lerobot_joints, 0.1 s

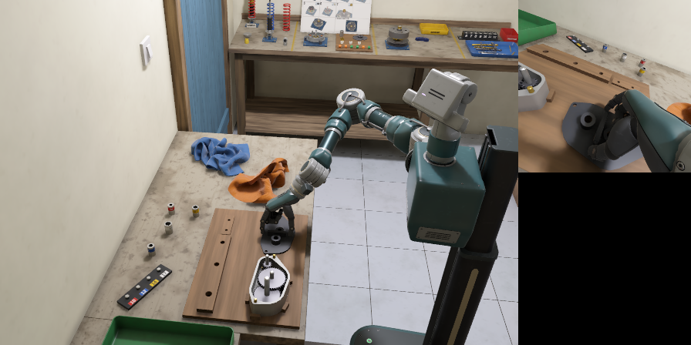R joints 86 50 -107 124 -143 49 -82, 481 -28 36, -3 37 -93, 100 9 0, 49, tips 15 3 125, 15 90 126, 6 44 74, -10 40 66, -22 39 60. Torso joints 602. Base. Camera 273 1161 1128, 18 -79 -58, -98 -21 -1
{"j1.pos": 86.2, "j2.pos": 50.5, "j3.pos": -107.3, "j4.pos": 124.5, "j5.pos": -142.7, "j6.pos": 49.2, "j7.pos": -82.5, "grip.pos": 51, "thumb_x.pos": 15.4, "thumb_y.pos": 3.2, "thumb_z.pos": 124.8, "index_x.pos": 15.4, "index_y.pos": 90.3, "index_z.pos": 125.6, "middle_x.pos": 6.1, "middle_y.pos": 43.8, "middle_z.pos": 74.2, "ring_x.pos": -9.6, "ring_y.pos": 40.3, "ring_z.pos": 65.9, "little_x.pos": -21.5, "little_y.pos": 38.8, "little_z.pos": 59.9, "t1.pos": 601.8, "forward.pos": 0.0, "left.pos": 0.0, "turn_left.pos": 0.0}

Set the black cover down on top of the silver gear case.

{"j1.pos": 85.8, "j2.pos": 50.3, "j3.pos": -107.2, "j4.pos": 124.4, "j5.pos": -143.0, "j6.pos": 49.3, "j7.pos": -82.3, "grip.pos": 47, "thumb_x.pos": 15.4, "thumb_y.pos": 6.1, "thumb_z.pos": 124.8, "index_x.pos": 15.4, "index_y.pos": 86.3, "index_z.pos": 125.6, "middle_x.pos": 5.9, "middle_y.pos": 43.3, "middle_z.pos": 74.9, "ring_x.pos": -9.7, "ring_y.pos": 39.9, "ring_z.pos": 66.4, "little_x.pos": -21.9, "little_y.pos": 39.3, "little_z.pos": 59.6, "t1.pos": 601.9, "forward.pos": 0.0, "left.pos": 0.0, "turn_left.pos": 0.0}
